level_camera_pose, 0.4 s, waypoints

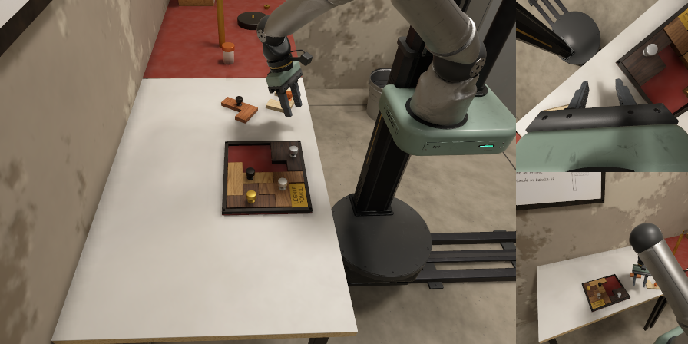R 108 631 886, 31 93 -19, -54 0 -84, 50. Camera 719, 1 71 70, 100 -1 0
R527658471531593481446500416050

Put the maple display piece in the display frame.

R527661508501600500425501434050
